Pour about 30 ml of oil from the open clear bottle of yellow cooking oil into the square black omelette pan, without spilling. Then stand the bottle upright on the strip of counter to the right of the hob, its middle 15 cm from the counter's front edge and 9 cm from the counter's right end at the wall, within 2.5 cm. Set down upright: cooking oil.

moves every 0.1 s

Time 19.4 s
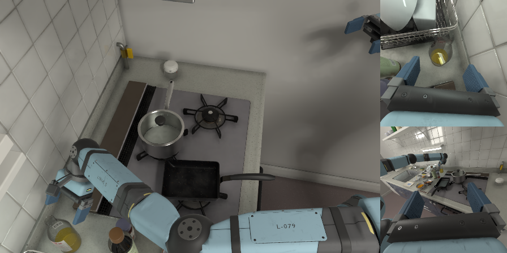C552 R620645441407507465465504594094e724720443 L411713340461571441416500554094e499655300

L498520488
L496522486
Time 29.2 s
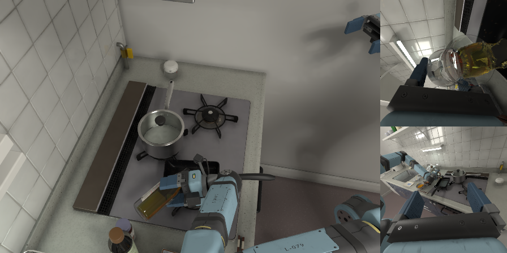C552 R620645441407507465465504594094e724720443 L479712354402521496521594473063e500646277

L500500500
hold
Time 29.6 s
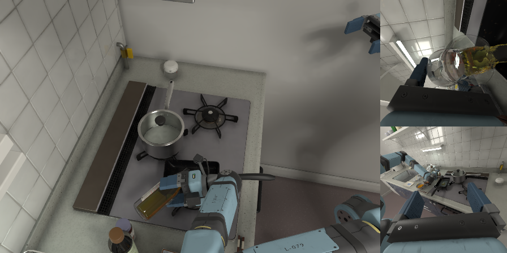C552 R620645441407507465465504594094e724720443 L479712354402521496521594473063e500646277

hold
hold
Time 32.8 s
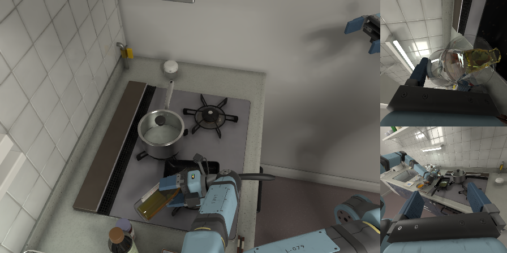C552 R620645441407507465465504594094e724720443 L479713354403524497524594475063e500645276

L500503500511500490500
L501501501512500488500
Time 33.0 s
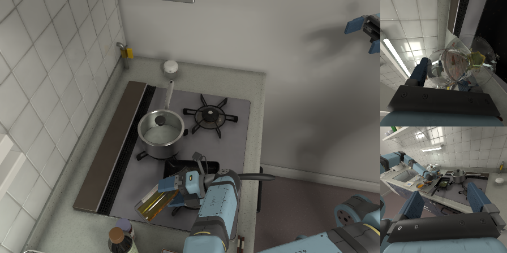C552 R620645441407507465465504594094e724720443 L479714354406534500533593485063e501645273

L503498504512500488500
L508491513513500488500
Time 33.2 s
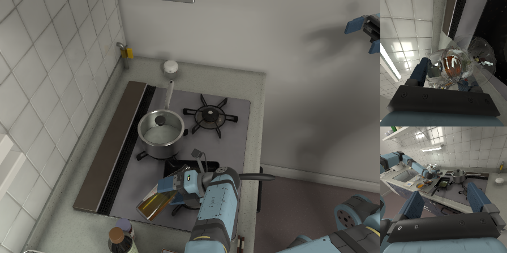C552 R620645441407507465465504594094e724720443 L479713355410542503542590494063e502644269

L513483523513499489500
L518477531512498490500
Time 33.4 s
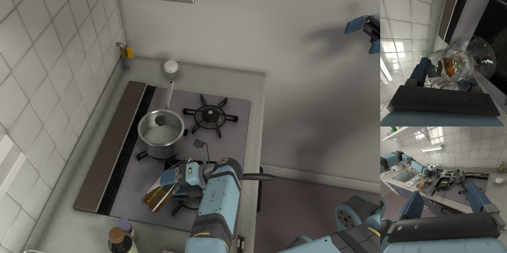C552 R620645440407507465465504594094e724720443 L483709361413550507550587504063e502643269

L521474538511498492500
L521475542510498493500e492495531
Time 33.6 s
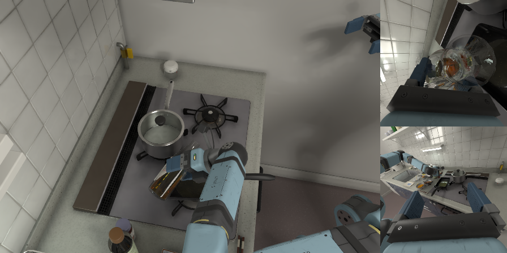C552 R620645440407507465465504594094e724720443 L488703370417554510555583511063e501642274

L521478543510497493500e492494537
L521481545510497493500e493496540
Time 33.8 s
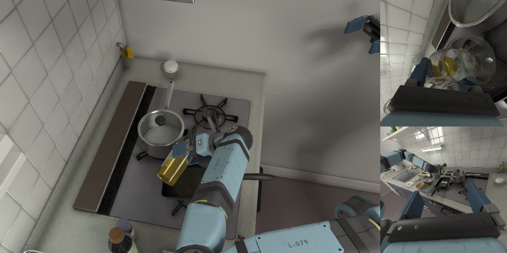C552 R620645441407507465465504594094e724720443 L493698379420558512559578519063e499641281

L522484546509498494500e494497541
L521485547509498494500
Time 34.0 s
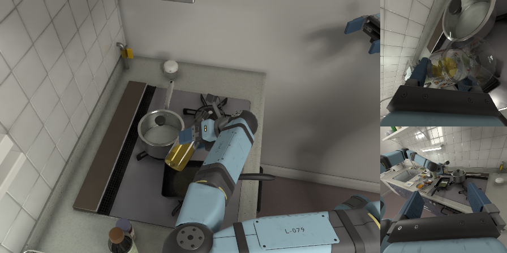C552 R620645441407507465465504594094e724720443 L498695390422561515563574525063e498640291

L521487547509498494500
L521490548508499494500
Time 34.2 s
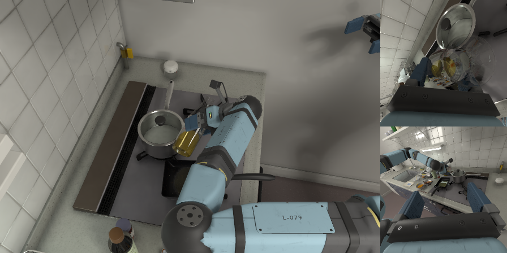C552 R620645441407507465465504594094e724720443 L502692400425564518566568531063e497640300

L521492549508499494500
L521494549509498494500
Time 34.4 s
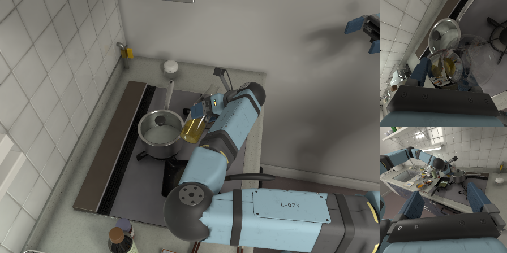C552 R620645441407507465465504594094e724720443 L506691408428566520568564535063e498641310

L521495549509498494500
L520496549509498494500
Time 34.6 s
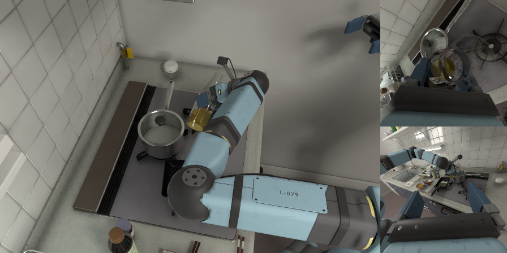C552 R620645441407507465465504594094e724720443 L512690422431568524571557542063e499642320

L520498549508498494500e510503542
L520500549508498494500e512505541
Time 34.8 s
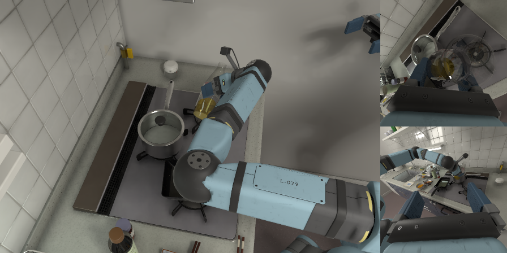C552 R620645441407507465465504594094e724720443 L515690430433570526572552545063e502643329

L520501550509498494500e514507540
L519504550509499494500
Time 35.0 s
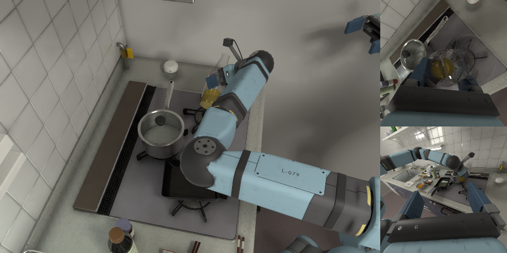C552 R620645441407507465465504594094e724720443 L521690444437572531574543551063e505645338

L519505549509499495500
L519508549509498495500
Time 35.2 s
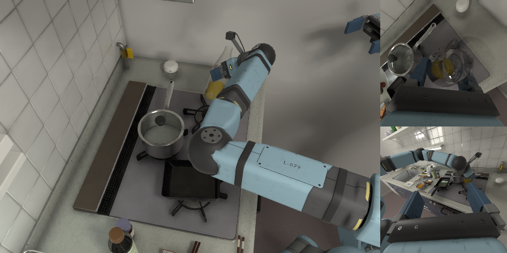C552 R620645441407507465465504594094e724720443 L525692455440572535575537554063e509647347

L519510549509498494500
L518512549509498493500
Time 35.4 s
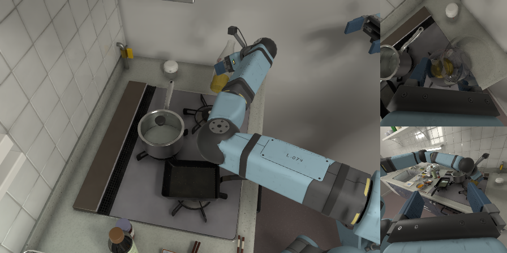C552 R620645441407507465465504594094e724720443 L529694466443573538576529558063e514650355

L517514548509498494500
L517517547510498494500
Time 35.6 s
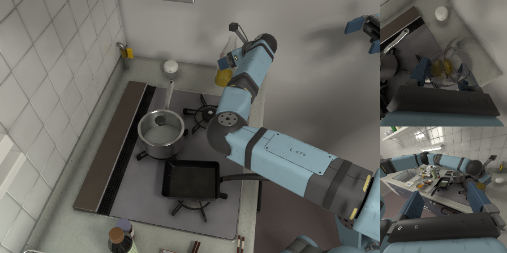C552 R620645441407507465465504594094e724720443 L532697474445573541576523560063e520654363

L517521545510498493500
L516525543510498493500
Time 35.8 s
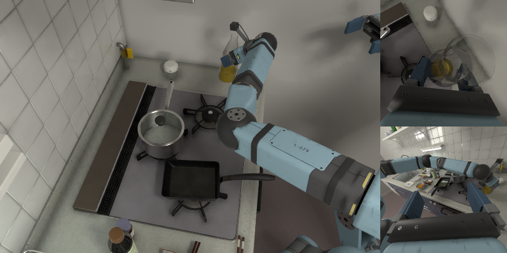C552 R620645441407507465465504594094e724720443 L537703487450573547576512564063e527658369

L514529540510498494500
L512535534508499496500
